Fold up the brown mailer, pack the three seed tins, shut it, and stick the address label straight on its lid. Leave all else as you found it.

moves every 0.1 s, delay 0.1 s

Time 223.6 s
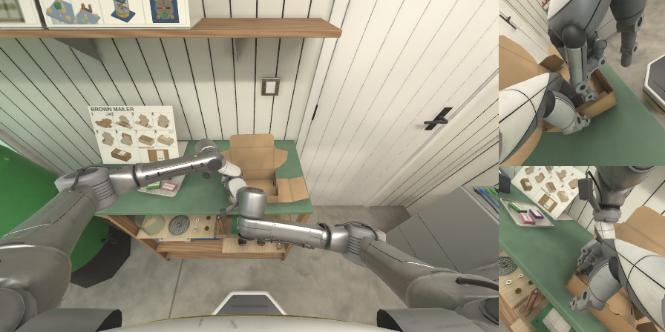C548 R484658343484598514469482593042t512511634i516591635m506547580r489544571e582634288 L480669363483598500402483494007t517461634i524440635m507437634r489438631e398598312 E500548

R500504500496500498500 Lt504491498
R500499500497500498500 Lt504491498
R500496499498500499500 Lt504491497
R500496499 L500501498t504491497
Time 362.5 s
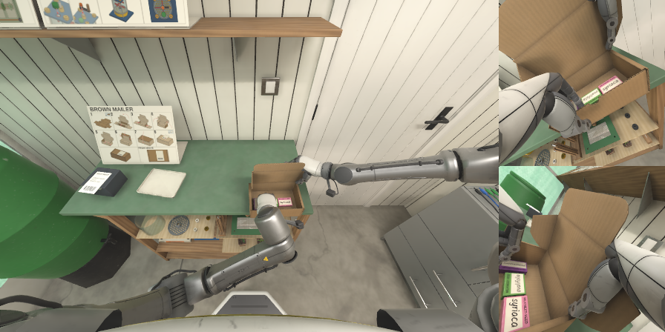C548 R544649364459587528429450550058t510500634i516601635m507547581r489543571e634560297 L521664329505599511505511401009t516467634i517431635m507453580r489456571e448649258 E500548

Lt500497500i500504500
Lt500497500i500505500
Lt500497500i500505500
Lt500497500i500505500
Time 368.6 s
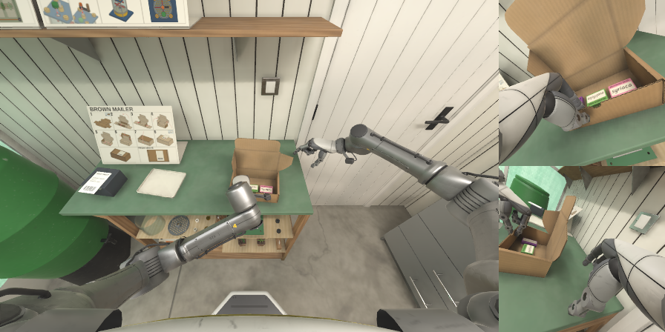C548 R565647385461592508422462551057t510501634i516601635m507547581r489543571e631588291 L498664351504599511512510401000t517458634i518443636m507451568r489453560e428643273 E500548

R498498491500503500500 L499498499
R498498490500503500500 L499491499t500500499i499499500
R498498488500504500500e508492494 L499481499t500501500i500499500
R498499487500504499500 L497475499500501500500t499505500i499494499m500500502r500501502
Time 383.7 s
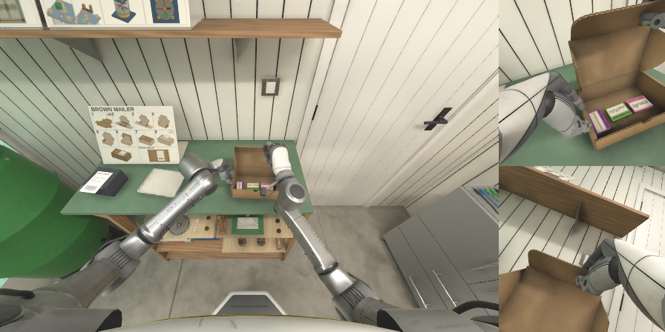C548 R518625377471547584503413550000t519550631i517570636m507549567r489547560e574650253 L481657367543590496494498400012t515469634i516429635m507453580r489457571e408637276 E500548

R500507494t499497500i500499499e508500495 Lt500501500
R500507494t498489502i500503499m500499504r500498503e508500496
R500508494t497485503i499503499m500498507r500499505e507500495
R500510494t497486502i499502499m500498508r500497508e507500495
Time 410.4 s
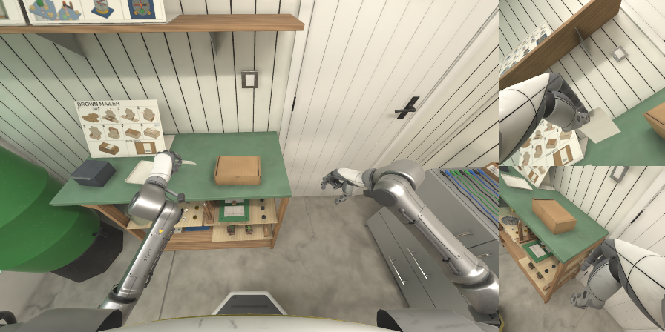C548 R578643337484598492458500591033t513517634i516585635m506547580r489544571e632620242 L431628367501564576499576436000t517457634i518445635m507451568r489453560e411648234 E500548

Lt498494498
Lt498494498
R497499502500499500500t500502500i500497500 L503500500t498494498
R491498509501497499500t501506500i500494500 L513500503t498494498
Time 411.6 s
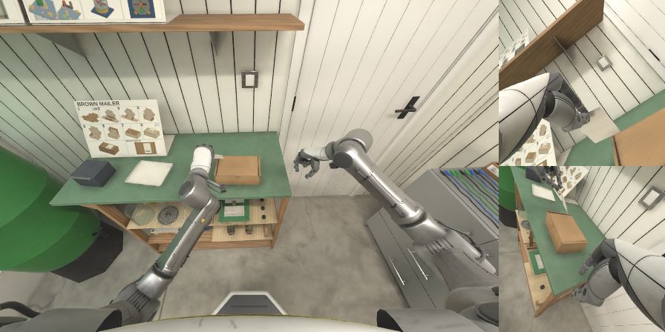C548 R552639365492599493429499570018t515527634i517574635m506547580r489543571e619617281 L468631379500564577499577436000t517457634i518445635m507451568r489453560e426649254 E500548

R463493536503486498500t500502500i500498500r500501500 L545502514t498494498e506491537
R463493536504486498500t500500501i499500500 L543502513t498494498e505488538
R463493536504486498500t500501500 L537501511t498494498e503487536
R463494536503487499500t500499500i500501500 L526500508t498494498e504490527
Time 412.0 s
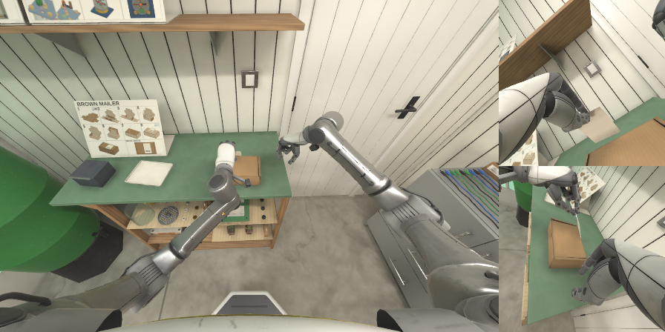C548 R536637381497600495415500553017t515527635i516574635m507547580r489544571e605610300 L487632385500564577499577436000t517457634i518445635m507451568r489453560e428645270 E500548

R464494535503487499500 L516499504t498494498e502493518
R467494532504488498500 L507499500t498494498e500496509
R472494527504490498500 Lt498493498
R480495518503492499500 Lt498493498
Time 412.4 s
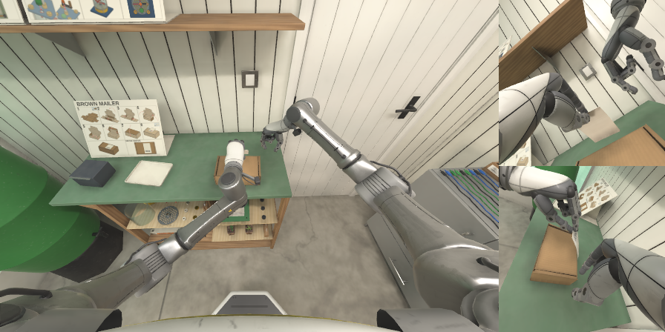C548 R523635396500600498407500536018t515526634i517575635m507547580r489544571e589601315 L492632386501564577499577436000t517457634i518445635m507451568r489453560e429643274 E500548

R488497510502495500500 Lt498494498
R495498504 Lt498494498
R499499500 Lt498494498
Lt498494498
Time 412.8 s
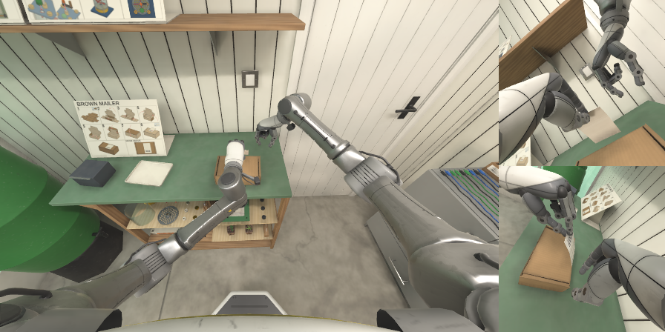C548 R519635399500600500405500532018t515526634i517575635m507547580r489544571e585598318 L492632386501564576499576436000t517457634i518445635m507451568r489453560e429643274 E500548

Lt497494498
R496500499 L500502499t497494498
R487503499500498500500 L503509497t497494498
R476507498500496500500 L504514493t497494498
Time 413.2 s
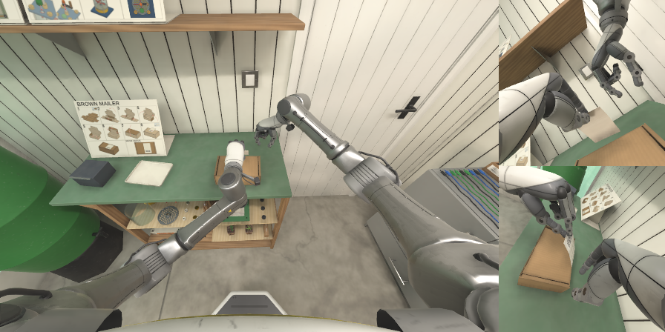C548 R517636399500600500405500531018t515526634i517575635m507547580r489544571e583599318 L492634386501564576499576436000t517457634i518445635m507451568r489453560e429643273 E500548

R465511498500495500500 L502515488t497494498
R459513497500495500500 L500515484t497493498
R457514497501494500500 L499515484t497493498
R463515496501495500500 L499516485t497493498
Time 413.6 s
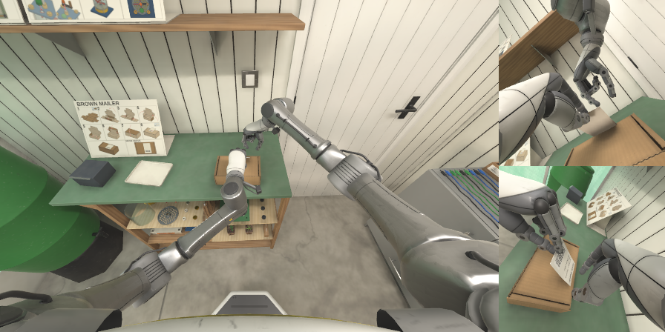C548 R500642399500600500403500523018t515526634i517575635m507547580r489544571e570598321 L493641380501564577499577436000t517457634i518445635m507451568r489453560e429646267 E500548

R475514495501497500500 L500517487t497494497e494502492
R486513495501498500500 L501517489t497494497e494501493
R494513495 L501516491t497494498
R497513494 L501516492t497493498
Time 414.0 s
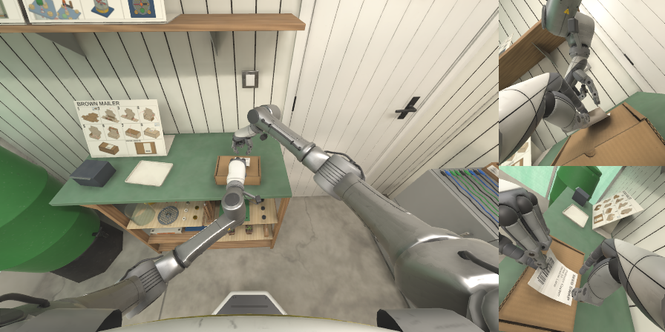C548 R493649397500600500402500519018t515526634i517575635m507547580r489544571e563600321 L493649376501564577499577436000t517457633i518445635m507451568r489453560e428647263 E500548

R499512494500500500500 L500515494t497493498
R500512494 L500511496t497493498
R500513494 L500506497t497493498
R500513494 Lt497493498
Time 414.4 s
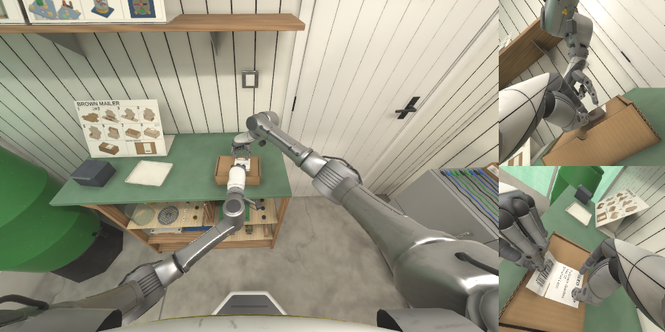C548 R492655395500600500402500519018t515526634i517575635m507547580r489544571e563603319 L493654374501564577499577436000t517457634i518445635m507451568r489453560e427648261 E500548

R500512495 Lt497493498
R500510495 Lt497493498
Lt497493497
Rt500501500 Lt497493497
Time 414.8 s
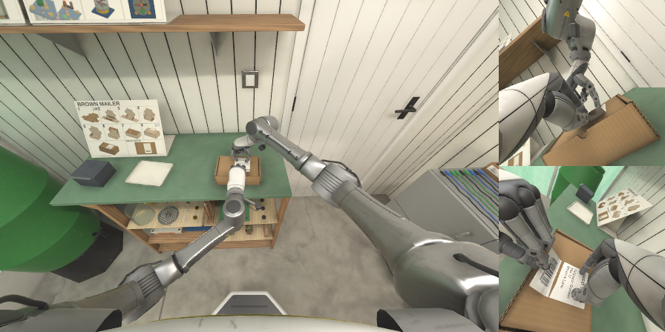C548 R492657395500600501402500519018t515526634i516574635m507547580r489544571e563605318 L493654374501564577499577436000t517458634i518445635m507451568r489453560e427648261 E500548

Lt497493497
Lt497493498
R501504497t501503500i500499500 Lt498490496i502511496r500500501
R502495497t501505500i500496500 Lt498487495i502513495
R507489497500500502500t501505500 Lt498487495
R518488499502500508500t501504500i500496500 Lt498487495
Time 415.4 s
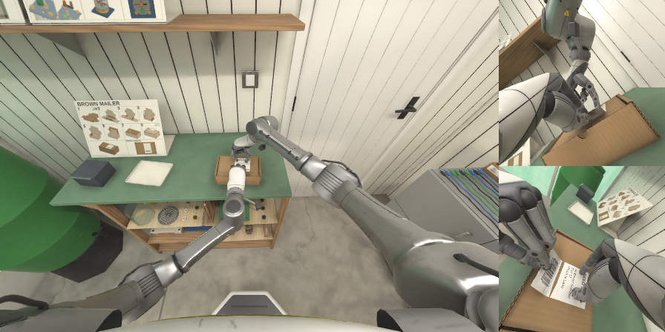C548 R492656394499600500402499519013t515530634i516572635m507547580r489544571e565605318 L493654374501564576499576436000t517457633i518445635m507451568r489453561e427648261 E500548

R528492498502500512500t501504500i500496500 Lt497487495
R533496498502500514500i500496500 Lt497487495r500500499
R530499499502500513500t500504500i500496500 Lt497487495
R522504499502500509500t500504500i500496500 Lt497487495
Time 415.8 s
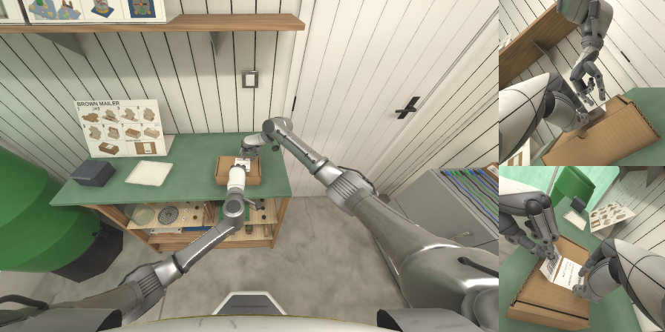C548 R503653394482598504404482519007t516534634i517568635m507547580r489544571e578611312 L493654374501564576499576436000t517457633i518446635m507451568r489453560e427648261 E500548

R513508499501499506500t500504500i500496500 Lt497487495
R506511499t501504500i501496500 Lt497487496
R502510499500500501500t500501500i500499500 L499498500t497487496
Rt500505498i501494498m500500498r500500499 L499495501t497488495
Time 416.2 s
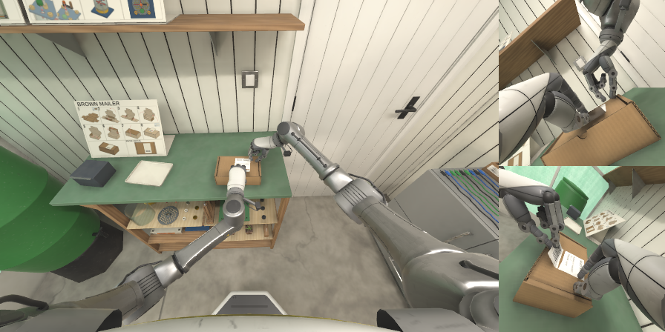C548 R508656394475597505405474518000t517540634i517563635m507547580r489544571e580613310 L493654374501564576499576436000t517457634i518445635m507451568r489453560e427648261 E500548

R499505499t501509497i502489496m500500496r500500497 L500493501t497488495
Rt501511497i502488496r500500497 L500493502t497488495
R498502498t500508498m500500497r500500497 L500493502t497487495
Rt500507498m500500497r500500497 L500493501t497488495
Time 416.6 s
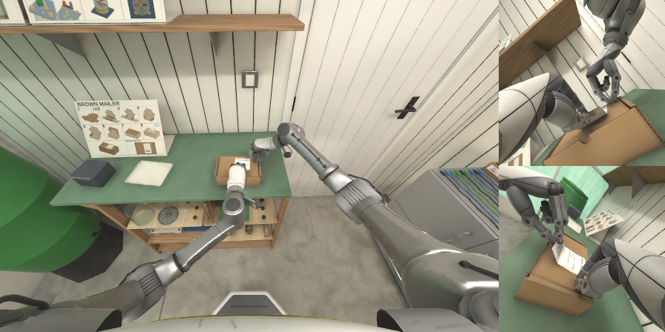C548 R508657395474596505405474518000t518546632i518557634m507547577r489544568e579613310 L493652375501564576499576436000t517457633i518446635m507451568r489453560e427647262 E500548

Rt501507497m500500497r500500497 L499494501t497488496
Rm500500497r500501497 L499494502t497488496
Rt501504498i501493498m500500497r500501497 L499494502t497488496
Rt499496501i499502501m500500497r500501497 Lt497488495
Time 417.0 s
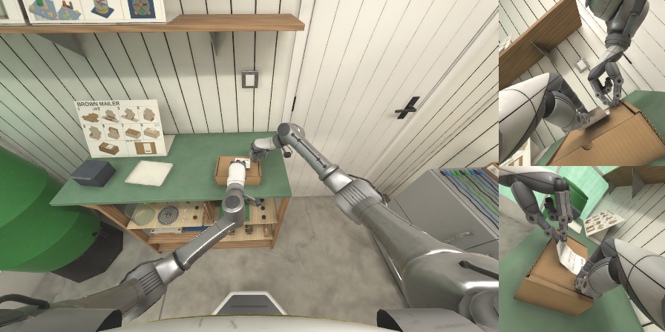C548 R508657394474596505405474518000t518546632i518558634m507547573r489544564e579613310 L493649376501564576499576436000t517457633i518446635m507451568r489453560e428647263 E500548

Rt500499500i500499499m500501497r500501498 Lt497488495
Rt501505498i502493497 Lt497488496
Rt501506497i502491496m500501498r500501499 Lt497488496
R499502498t501506498 L500498501t497488496
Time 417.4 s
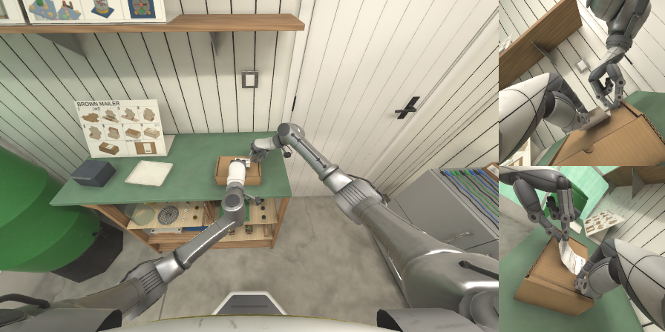C548 R508657394474596505405474518000t518546631i519558634m507548570r489546562e579613310 L493649376501564576499576436000t517457633i518446635m507451568r489453560e428647263 E500548

R499503498t501504499i501494498m500500498r500501498 L500493505t497488496
R499504499t499495501i499503501m500500498 L499489508t497488496
Rt500498500i500499500m500500501r500499501 L499489509t496488496i502513495
Rt501503498i501493497r500499502 L499491510t496488496
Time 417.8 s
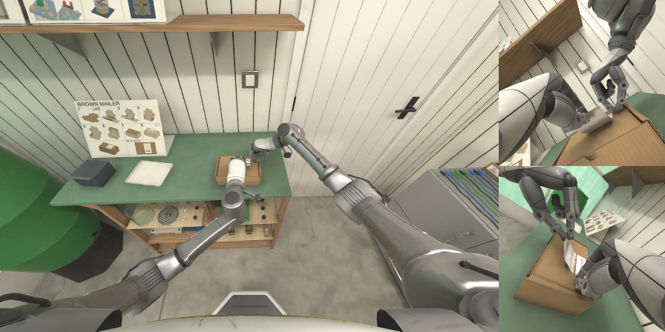C548 R508658395474596505405474518000t518546631i518559634m507549567r489547560e579613311 L493646379501564576499576436000t517457633i518445635m507451568r489453560e429646266 E500548

Rt501505499i501491497m500500501r500500501 L499492510t496488496
Rt501504499i501492497 L499493509t496488495e499496512
R498503498t500502500i500494498m500500498r500501498 L500493508t496488495
Rt500502499i501493497 L500493506t496487495
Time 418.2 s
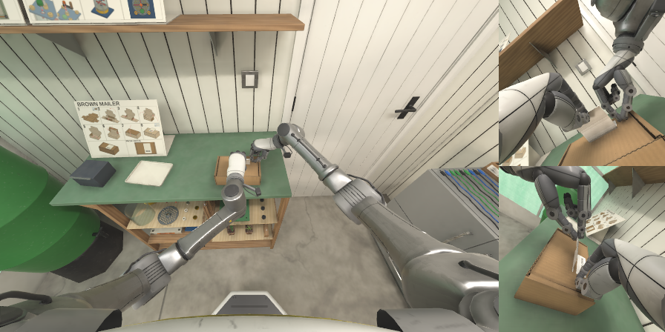C548 R508658395474596505405474518000t518547630i518558634m507549569r489546561e579613310 L493642384501564576499576436000t517457634i518446635m507451568r489453560e429645270 E500548

R499503498r500500499 L500494503t496487495
L499495501t496487495
Ri501494497 L499494499t496487495
L500494499t496486495
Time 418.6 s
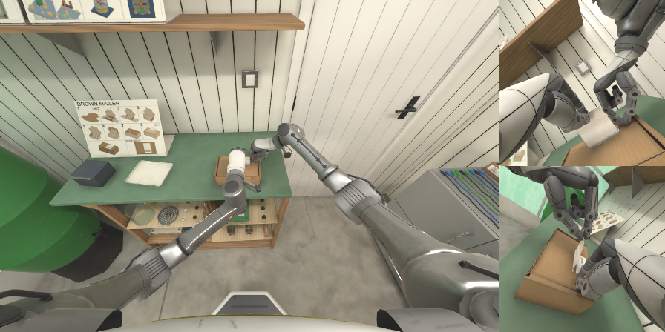C548 R508658394474596505405474518000t518548630i518559634m507549567r489547560e579613310 L493641385501565576499576435000t517458634i518446635m507451568r489453560e429644271 E500548

Rt500501499i501494498 L500496499t496488496
L500498500t496488496
Rt500500499i501494498 Lt496488496
Rt500501500i501493498 Lt496488495
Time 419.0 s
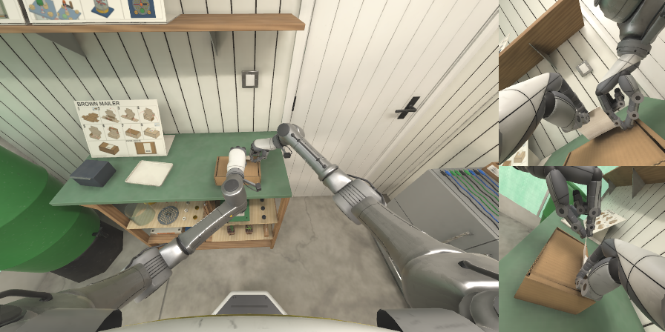C548 R508658394474596505405474518000t518547629i519559634m507549567r489547560e579613310 L493639385501564577499577436000t517457633i518446635m507451568r489453560e430644272 E500548

Rt500503500 L499499499t496487495
Ri501492497 Lt496487495
R501501498t501504500 Lt496488496
R503497498500500499500i501491497 Lt496488496
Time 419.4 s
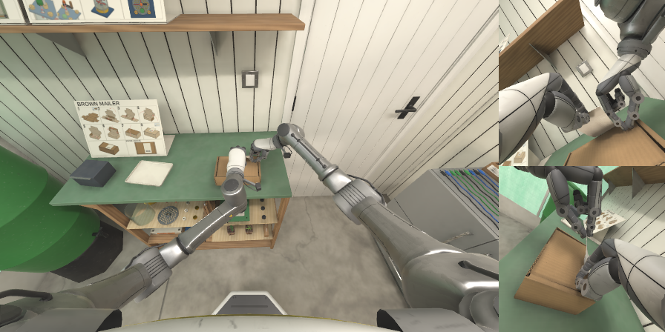C548 R508658394474596505405474518000t518548630i519558634m507549567r489547560e579613310 L493639385501564576499577436000t517457633i518446635m507451568r489453560e430644272 E500548

R505493498500500498500 Lt496487495
R506490499500500498500t498489504i498505502m500499506r500498506 Lt496487495
R504491499t498493503i498503501m500499513r500497512 Lt496487495
Rt499495502i499500500m500499511r500498510 Lt496488495
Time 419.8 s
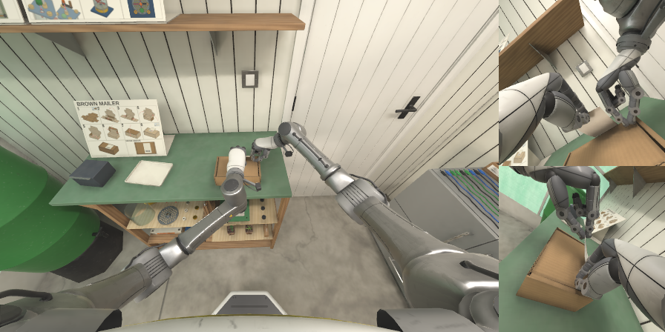C548 R510655394476597505405476518000t517542633i518560635m507547571r489545564e581612310 L493639385501564576499576436000t517457633i518446635m507451568r489453560e430644271 E500548

Rt501506498i501492497m500500504r500500503 Lt496488495
Rt500501501i500501501m500500502r500500501 Lt496488495
R502494500499500497500t500502500i500499500m500500501 Lt495487496
R505486502498501493500t500506498i501494498m500500498r500500498 Lt495487496
